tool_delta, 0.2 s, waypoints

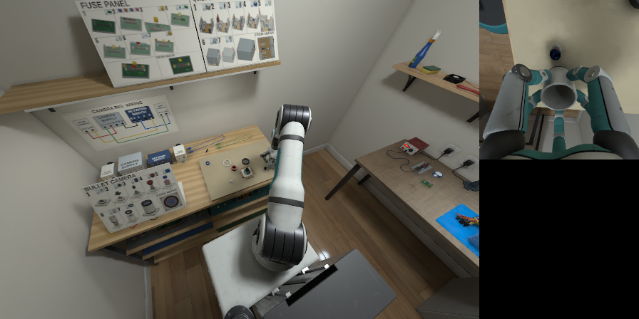R 227 881 697, 0 100 0, 43 0 90, 51, tips 0 -34 146, 32 -10 147, 19 27 147, -19 27 146, -32 -10 147. Base. Camera 952, 0 78 63, 100 0 0

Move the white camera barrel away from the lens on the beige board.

R501513488500500500485t500508497i487505495m493490495r507491496l513504495 B500500500
